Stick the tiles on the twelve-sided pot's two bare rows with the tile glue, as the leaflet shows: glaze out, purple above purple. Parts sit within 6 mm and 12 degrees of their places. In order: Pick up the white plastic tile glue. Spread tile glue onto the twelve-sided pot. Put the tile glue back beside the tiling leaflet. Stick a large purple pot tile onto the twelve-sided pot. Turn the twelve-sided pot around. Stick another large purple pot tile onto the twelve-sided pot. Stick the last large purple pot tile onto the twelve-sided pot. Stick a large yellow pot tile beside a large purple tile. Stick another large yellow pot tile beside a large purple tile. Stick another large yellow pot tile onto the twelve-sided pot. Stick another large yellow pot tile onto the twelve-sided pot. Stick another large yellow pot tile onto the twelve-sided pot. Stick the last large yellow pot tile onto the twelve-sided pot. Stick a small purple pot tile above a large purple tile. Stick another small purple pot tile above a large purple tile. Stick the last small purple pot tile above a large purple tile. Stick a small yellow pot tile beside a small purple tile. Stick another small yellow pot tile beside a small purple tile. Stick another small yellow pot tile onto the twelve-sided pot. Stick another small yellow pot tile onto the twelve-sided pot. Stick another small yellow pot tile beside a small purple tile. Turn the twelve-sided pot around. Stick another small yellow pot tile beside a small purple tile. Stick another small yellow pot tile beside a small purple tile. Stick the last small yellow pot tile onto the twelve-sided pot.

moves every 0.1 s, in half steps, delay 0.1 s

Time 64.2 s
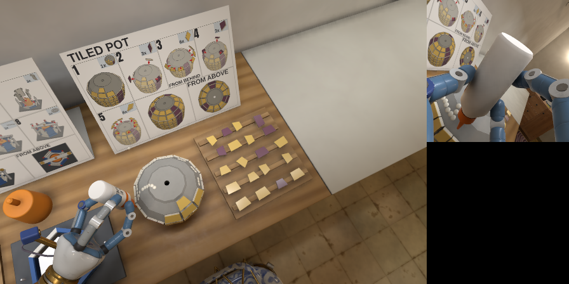C566 R462633273552491585579468448040t500464647i520513645m477512645e474573203

R516506504507500504500
R517504494509500505500
R518502485510498506500
R521500480511498509500
R523500476511498513500
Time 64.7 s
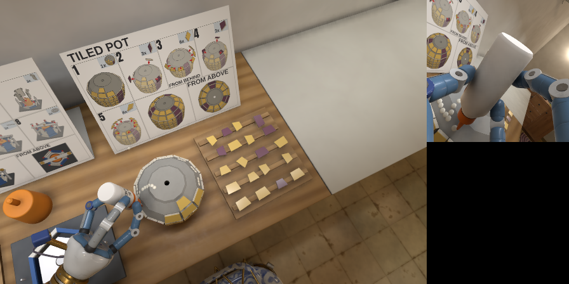C566 R465634273552488585581474447040t500464647i520513645m478512644e474573202

R528496467514498520500
R535494462518496526500
R544500470519496531500
R552508481518496533500
R544510488514498524500
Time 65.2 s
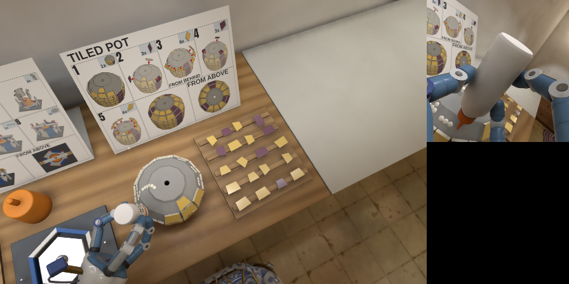C566 R474633264551486585585498448040t500464647i520513645m477512644e476569198

R534506489509500517500
R527502492506500515500
R525500493504498514500
R518498489502500513500
R510492487499500511500
